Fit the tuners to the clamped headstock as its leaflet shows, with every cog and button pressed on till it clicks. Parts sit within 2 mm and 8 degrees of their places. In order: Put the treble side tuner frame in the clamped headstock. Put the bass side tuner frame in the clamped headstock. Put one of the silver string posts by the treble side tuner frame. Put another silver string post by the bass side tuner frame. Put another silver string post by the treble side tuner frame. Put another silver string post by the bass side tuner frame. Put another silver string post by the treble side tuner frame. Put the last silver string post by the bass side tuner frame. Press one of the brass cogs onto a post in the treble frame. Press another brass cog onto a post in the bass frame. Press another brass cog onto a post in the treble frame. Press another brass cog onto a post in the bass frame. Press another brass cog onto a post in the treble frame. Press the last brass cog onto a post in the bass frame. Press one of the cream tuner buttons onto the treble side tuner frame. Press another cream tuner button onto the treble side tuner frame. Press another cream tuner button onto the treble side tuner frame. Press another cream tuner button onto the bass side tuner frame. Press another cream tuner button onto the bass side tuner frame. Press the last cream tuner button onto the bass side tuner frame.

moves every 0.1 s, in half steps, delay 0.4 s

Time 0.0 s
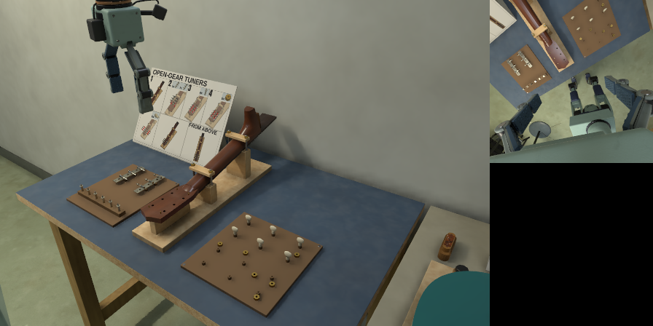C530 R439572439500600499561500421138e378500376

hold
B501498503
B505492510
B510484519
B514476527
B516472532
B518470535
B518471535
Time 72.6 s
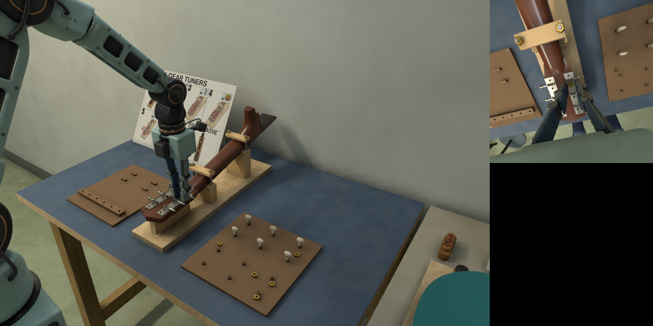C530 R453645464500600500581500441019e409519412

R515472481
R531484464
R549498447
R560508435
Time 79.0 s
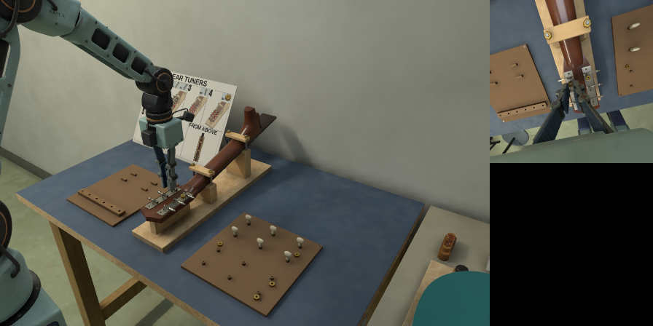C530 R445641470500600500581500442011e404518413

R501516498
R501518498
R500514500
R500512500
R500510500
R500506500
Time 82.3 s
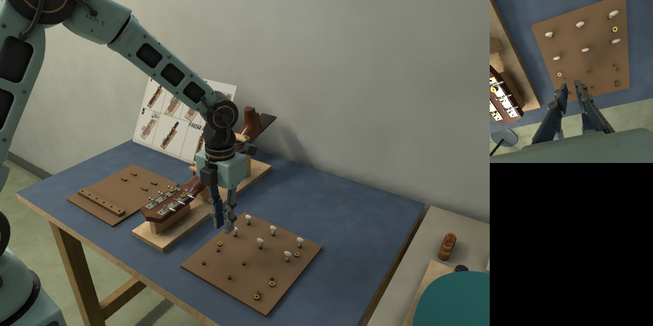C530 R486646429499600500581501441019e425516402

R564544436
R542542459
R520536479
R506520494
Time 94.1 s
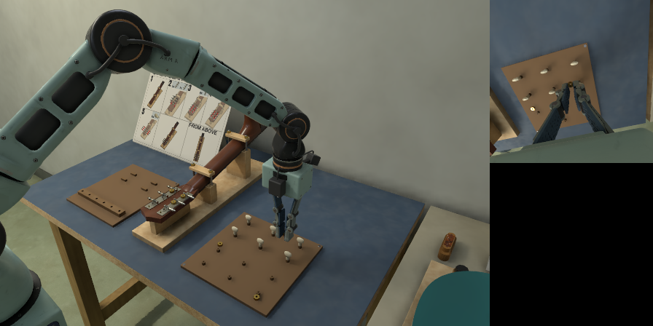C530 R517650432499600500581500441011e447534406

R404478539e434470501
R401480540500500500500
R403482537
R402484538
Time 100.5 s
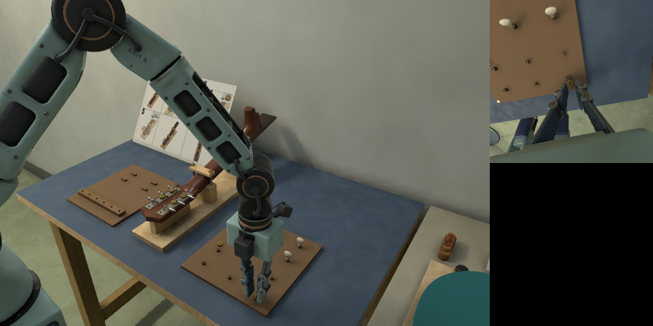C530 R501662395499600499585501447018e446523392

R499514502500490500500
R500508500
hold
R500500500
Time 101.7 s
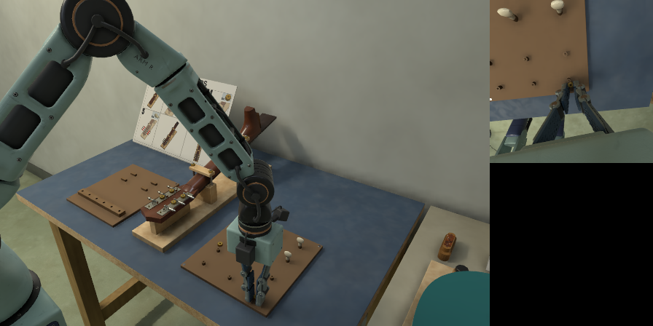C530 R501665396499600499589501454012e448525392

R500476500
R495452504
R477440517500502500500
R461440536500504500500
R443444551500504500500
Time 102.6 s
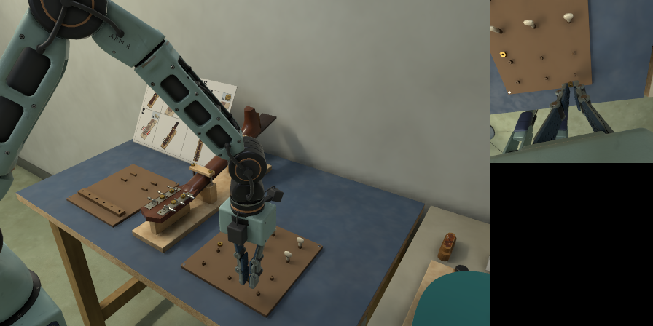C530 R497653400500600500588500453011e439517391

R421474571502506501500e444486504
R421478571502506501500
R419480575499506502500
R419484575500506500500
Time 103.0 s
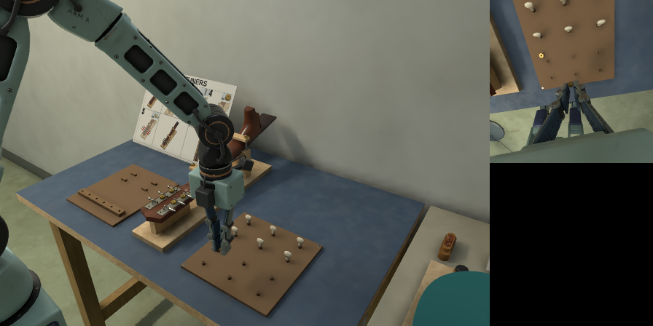C530 R481644414500600499586500449011e424511392

R418488576502506501500
R423496572502504501500
R428504566502504501500
R450516546
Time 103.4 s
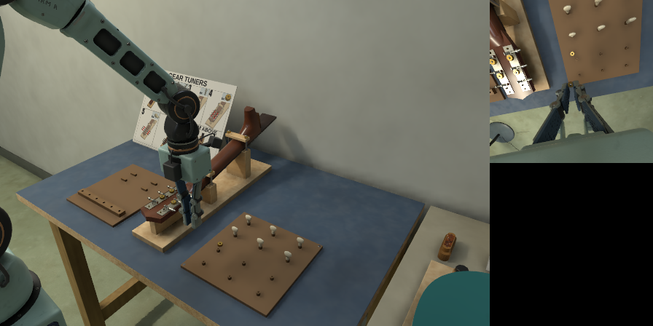C530 R464639430500600499584499445011e412508393

R473522524
R490516510
hold
hold
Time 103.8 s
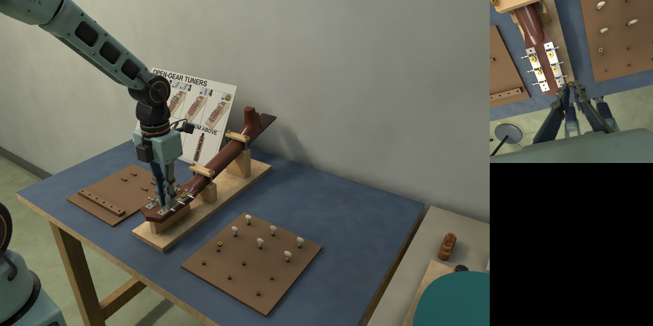C530 R447638446501600499581499442011e405508396

hold
hold
hold
hold
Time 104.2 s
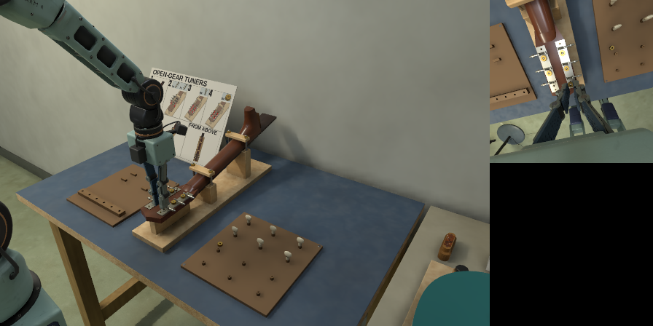C530 R443641449500600500581500442011e404509399

R500510500
R501518498
R501518498
R500514500
R500512500
R502510501
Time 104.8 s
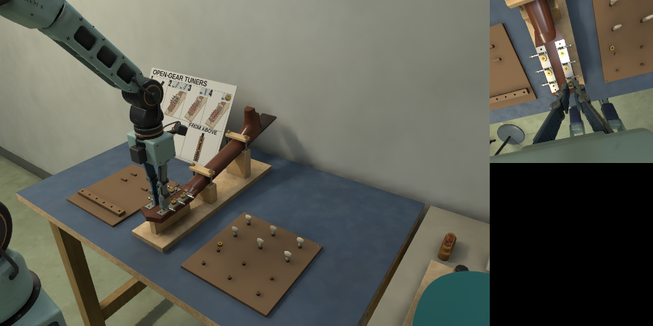C530 R443641449500600500581500442011e405510399

hold
R500504500
hold
hold
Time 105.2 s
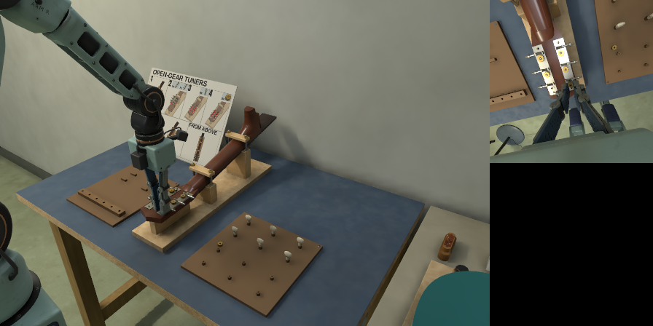C530 R443645449500600500581500442011e406511401

R500502500
R500500500499500502514
R500500500500500500507
hold
R500500500
R502498501
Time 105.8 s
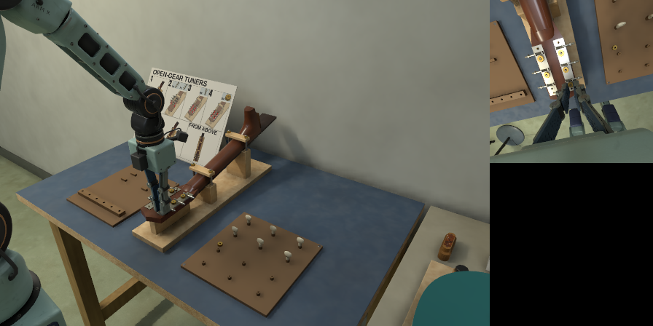C530 R443645449500600500581500442011e406511402

R503482499
R506466497
R528468490500492500500
R552480483499484502500
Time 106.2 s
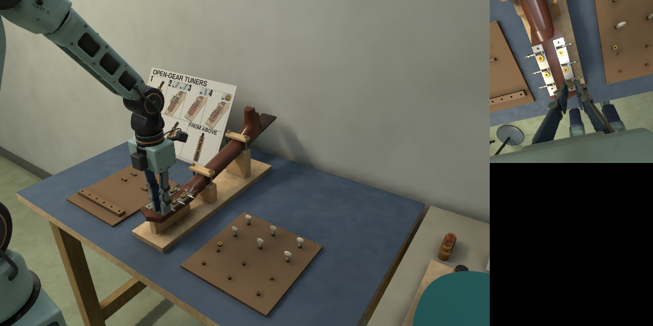C530 R443645449500600500581500442018e406511402

R579502476499474502500
R592524472498468499500e549520522
R592544472498464499500e558530531
R587558474500462500500e568536530
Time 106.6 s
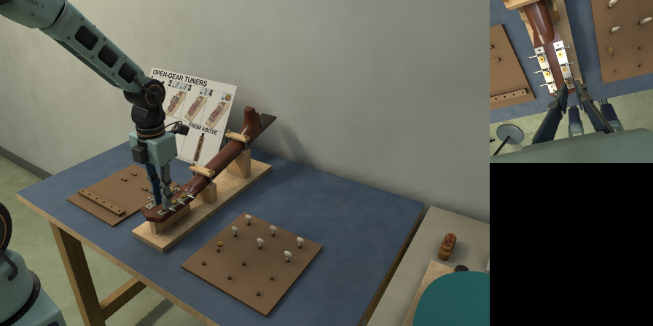C530 R446640448501600500583500444018e406509398

R577570475500464500500
R563572479500470500500
R541560488501480498500
R521542495501490498500
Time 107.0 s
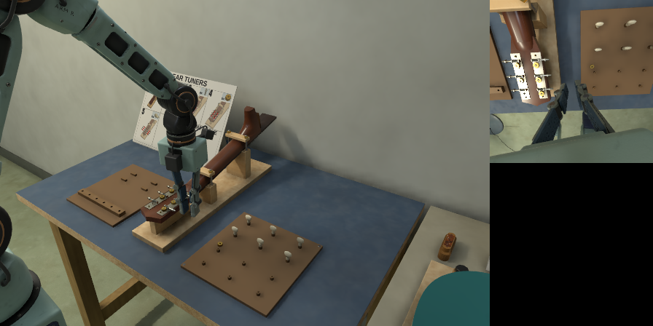C530 R464644443499600499593500464018e416513401

R505520498
hold
hold
hold
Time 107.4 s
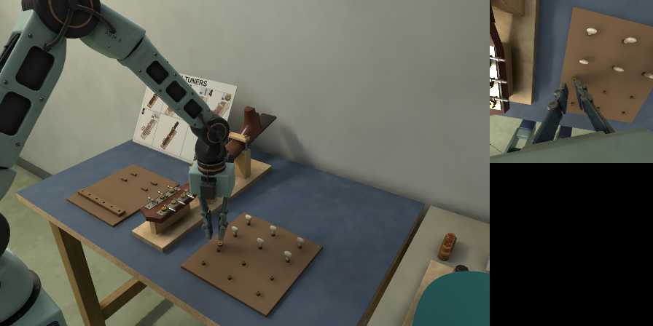C530 R478659438498600499599502485018e431522407

hold
hold
hold
R502508501
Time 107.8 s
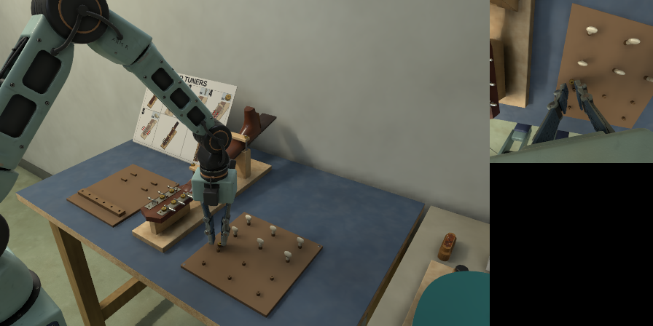C530 R479661438499600499599501487018e433524407

R504518500
R504518500
R503514499
R500506500499500497500
hold
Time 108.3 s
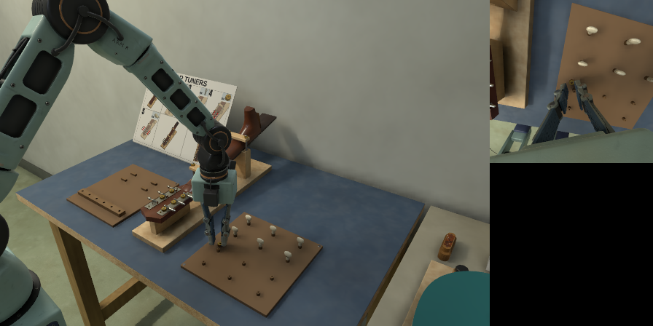C530 R479663438499600499599501487018e433524408

hold
hold
R500502500500502500481
hold
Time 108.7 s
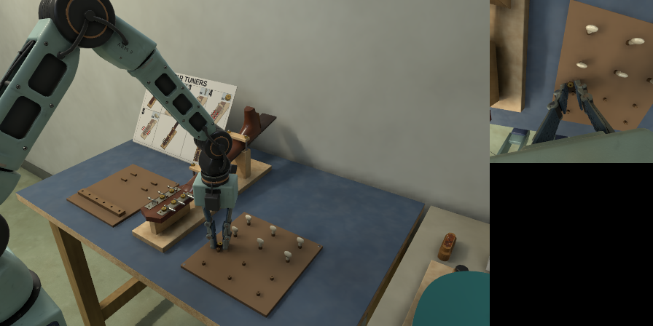C530 R479665438500600499599500487018e434526409

R500500500
hold
hold
hold
hold
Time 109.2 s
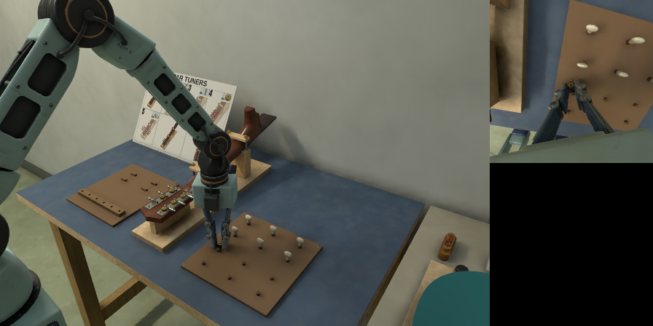C530 R479665438500600499599500486012e434526409

hold
R500478500
R497454501
R481434506502508501500
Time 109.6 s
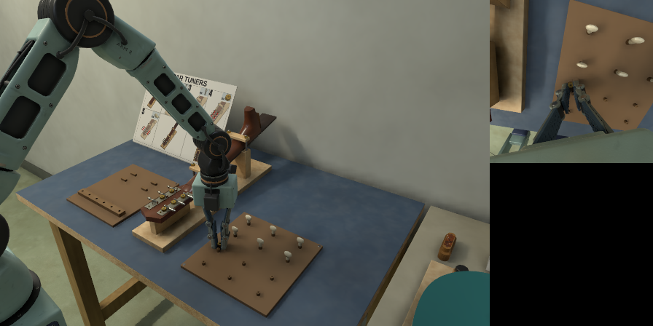C530 R479665438500600499599500486011e434526409

R463426514500516500500
R440428522499522502500
R426438528499526502500
R419450532500528500500
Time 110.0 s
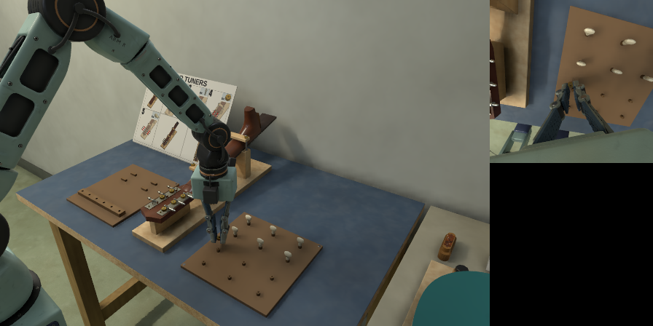C530 R479659438500600499599500485011e431523407

R411460534500528500500
R409470535499526502500
R407478539501526503500
R411492534501526503500
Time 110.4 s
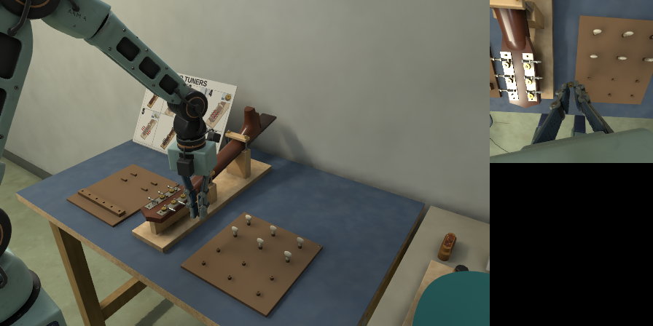C530 R465643444500600500595500468011e419514402

R419504532501522503500e460500508
R444516524500514500500e472506514
R468522513500506500500e490508515
R488514505
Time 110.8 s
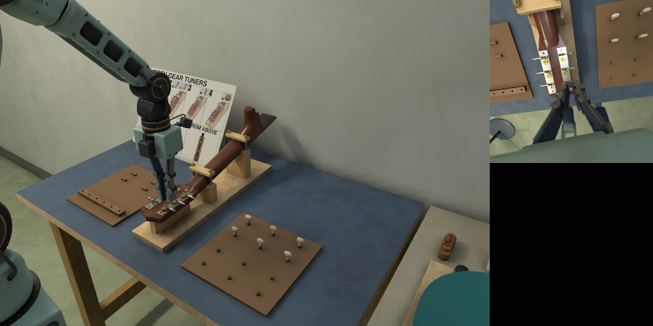C530 R445637451500600500586500449011e406509399

R497504501
hold
hold
hold
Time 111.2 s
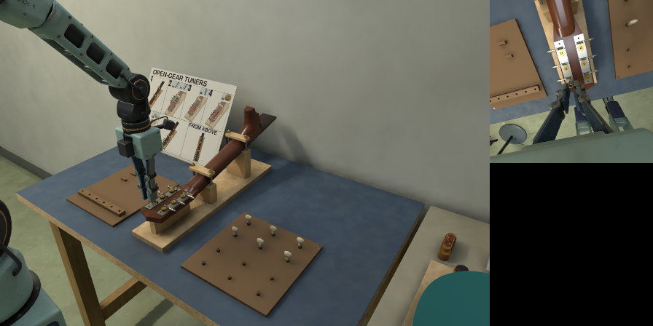C530 R434641456500600500581499441011e400510401

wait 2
R500510500
R500518500
R502518501
R502512501
R499510502
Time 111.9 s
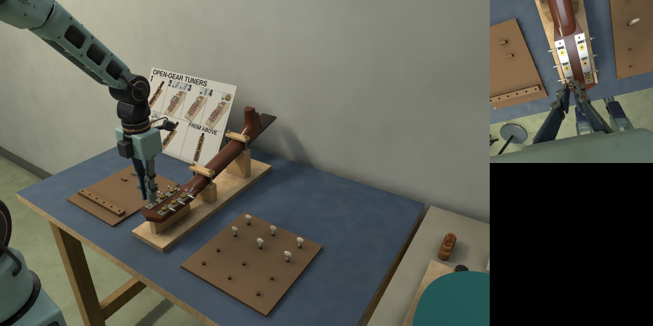C530 R434641456500600500581500441011e400510401

R497510501
hold
R500504500
hold
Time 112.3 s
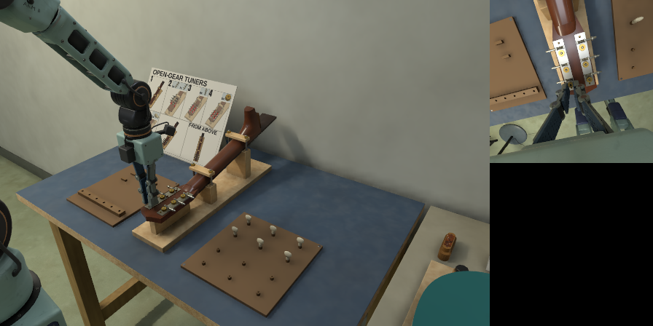C530 R435644456500600500581500441011e401511404

hold
R500502500
R500500500500500500514
R500500500500500500508
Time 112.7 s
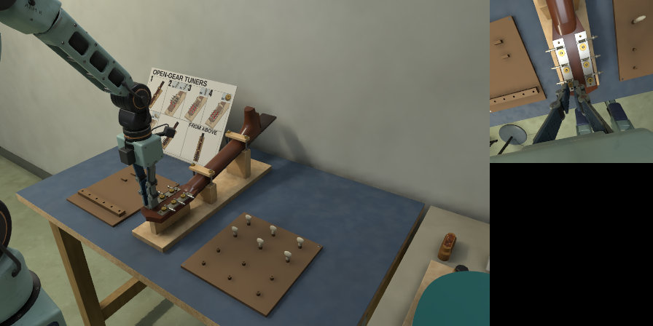C530 R434645456500600500581500441011e401512404

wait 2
R500498500
R502482501
R507464499500502500500
R527458496499508497500
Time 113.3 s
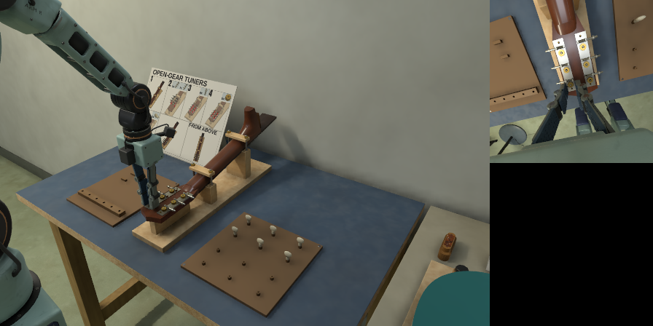C530 R434645456500600500581500441019e401512404

R553464494497516494500
R576472493492532489500
R593482491491544484500
R600490490492548482500
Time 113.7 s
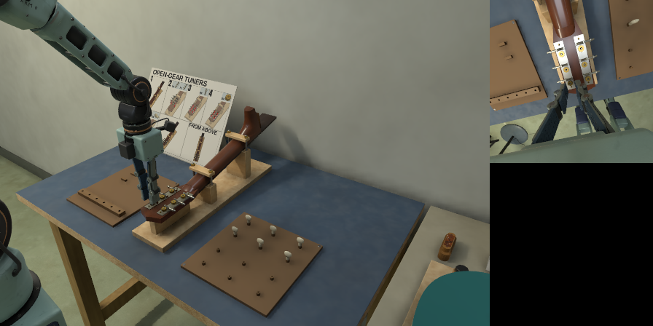C530 R436640456501600500580500440019e401510402

R601496489493550478500
R604502488494550477500
R600506490495550475500
R601510489498548474500e500546559
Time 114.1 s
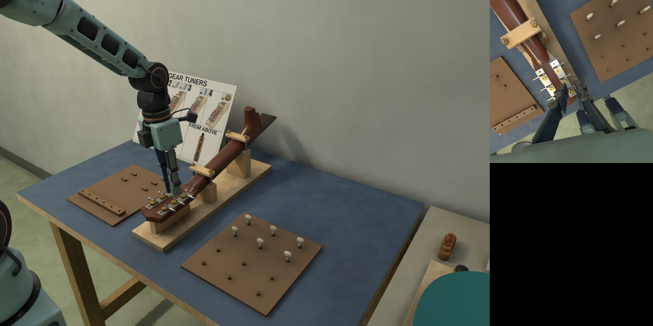C530 R453635454509599494562489422019e401511403

R598514487501546473500
R598518487502546471500
R598524487503546470500
R596530486505546469500
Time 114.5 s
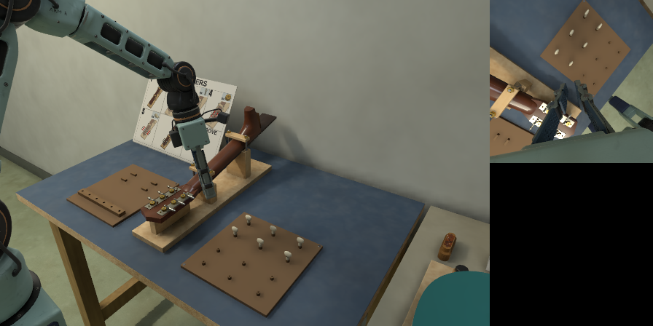C530 R476635451522596483525478406019e403519414

R595534483508544468500
R590540480509542466500
R587546478509540466500
R576552477509534471500
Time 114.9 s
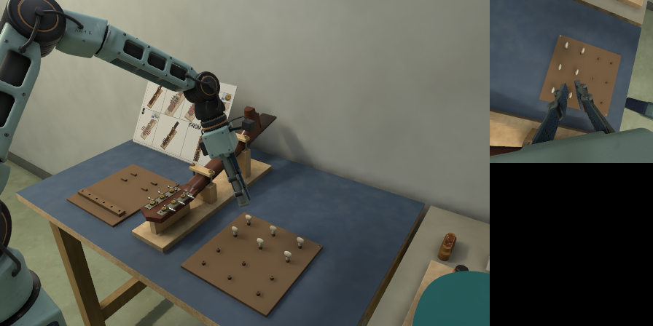C530 R498640448534590474485478404019e406531427

R567556477509528475500
R548550478507518483500
R528534486503506490500
R512518490
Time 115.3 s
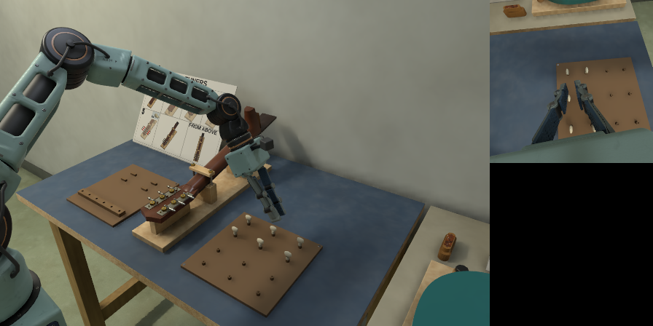C530 R517649444545583466451491413019e412549438

hold
hold
hold
hold
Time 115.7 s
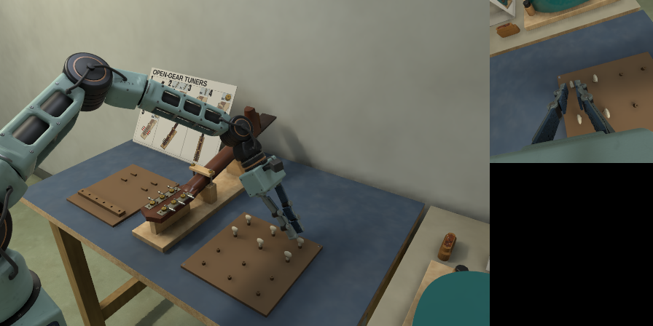C530 R527658439550579463441500419019e417562442

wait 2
R507508495
R515516490
R518520487
R514516491502500501500
R507508495
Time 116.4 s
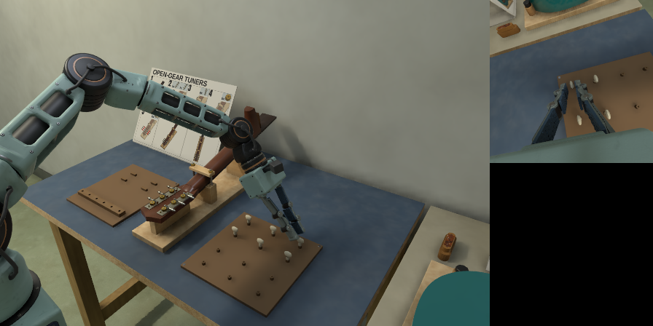C530 R527658439550578464441500419019e417562442

hold
hold
R500500500500500500481
R500500500
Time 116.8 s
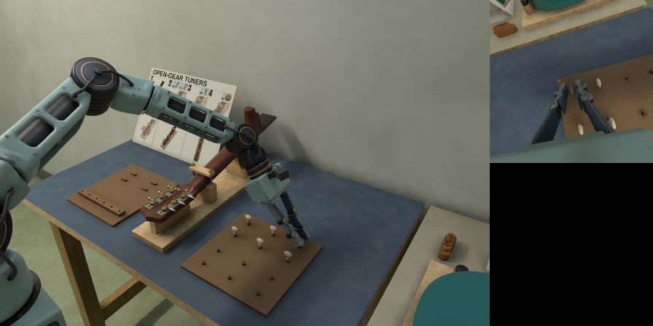C530 R530662437550579464441500419019e420564442

hold
hold
hold
hold
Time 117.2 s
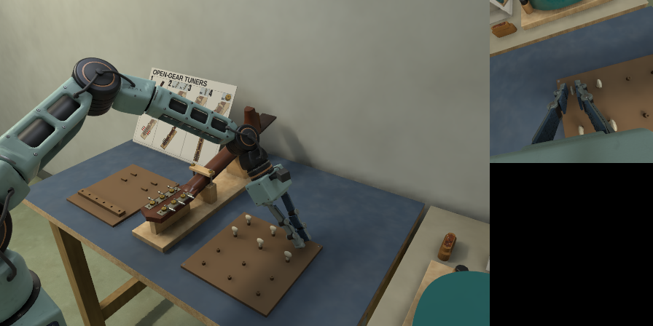C530 R530662437550579464441500419017e421564441

hold
hold
R498480499
R494460499501500503500
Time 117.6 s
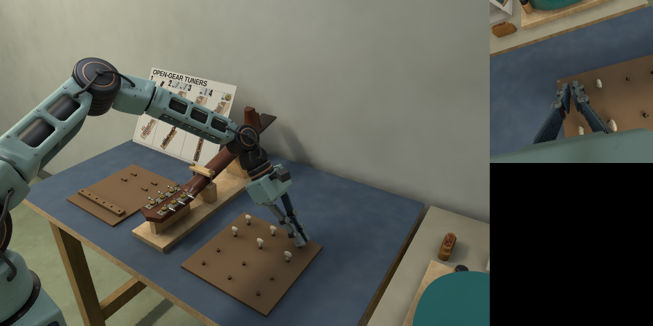C530 R530662437550579464441500419007e421564441

R477446501511500517500
R456444501520500531500
R440452502528500540500
R428464507534500547500
